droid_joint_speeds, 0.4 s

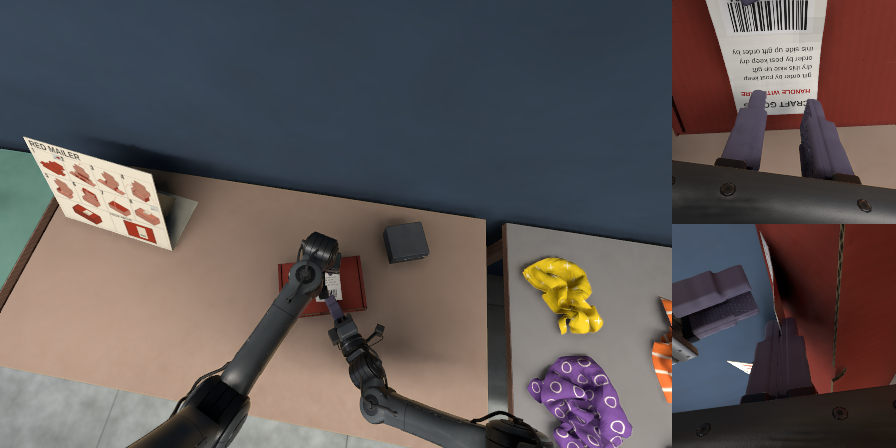R joints -1 14 -79 65 49 8 -54, 326 16 102, 85 44 -28, -30 -4 -95, 0. L joints 6 -4 -30 76 8 -83 15, 414 36 119, 1 0 -100, 13 99 1, 30. Torso joints 668. Base. Head 0 69. Camera 216 0 995, 36 0 -93, 0 -100 0

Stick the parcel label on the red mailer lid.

[-0.01, -0.06, 0.02, -0.13, 0.00, 0.07, 0.04, 1.00, 0.04, -0.05, -0.01, -0.26, -0.03, 0.21, 0.00, 0.68, 0.000, 0.000, 0.000, 0.000, 0.00, 0.00]
